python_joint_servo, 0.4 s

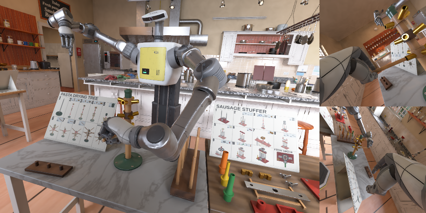R joints 117 97 -111 106 -45 59 137, 506 -301 503, -1 -3 -100, 47 88 -3, 27, tips 14 21 134, 17 81 136, 7 47 80, -11 43 71. L joints 63 53 -103 57 22 71 51, 683 221 206, 4 -70 -71, -10 71 -70, 0, tips 17 -40 133, 17 -62 135, 7 -48 68, -11 -46 60. Torso joints 793. Base. Camera 990 627 471, -81 -51 -27, -54 84 6
right.servo_j([2.040, 1.684, -1.931, 1.855, -0.788, 1.024, 2.388])
right.gripper.move(0.027)
right.move_thumb(0.014, 0.021, 0.134)
right.move_index(0.017, 0.081, 0.136)
right.move_middle(0.007, 0.047, 0.080)
right.move_ring(-0.011, 0.043, 0.071)
left.servo_j([1.100, 0.920, -1.801, 0.995, 0.385, 1.243, 0.895])
left.gripper.move(0.000)
left.move_thumb(0.017, -0.040, 0.133)
left.move_index(0.017, -0.062, 0.135)
left.move_middle(0.007, -0.048, 0.068)
left.move_ring(-0.011, -0.046, 0.060)
torso.move(0.793)
base.move(0.000, 0.000, 0.000)

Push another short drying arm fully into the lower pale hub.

right.move_thumb(0.013, 0.020, 0.134)
right.move_index(0.016, 0.081, 0.136)
right.move_middle(0.007, 0.047, 0.079)
left.servo_j([1.096, 0.931, -1.796, 1.020, 0.381, 1.230, 0.888])
left.move_thumb(0.017, -0.054, 0.128)
left.move_index(0.019, -0.049, 0.129)
left.move_ring(-0.011, -0.045, 0.061)
